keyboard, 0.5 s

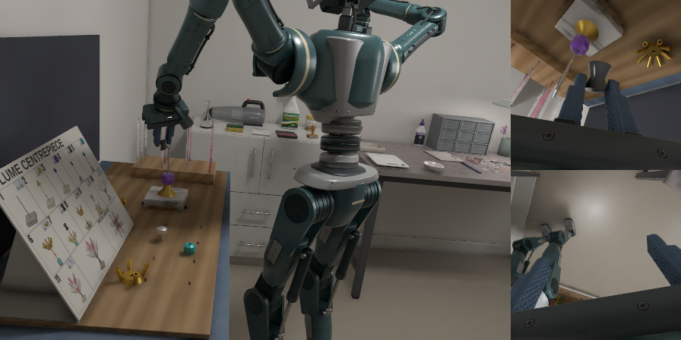R 416 46 1849, 0 100 0, 74 0 67, 110. L -224 309 1177, -14 87 48, -83 16 -53, 23. Base. Camera 548, 3 30 95, 99 -11 0

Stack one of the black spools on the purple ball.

L> a2 r25 w85 i14 e25 j12 x23
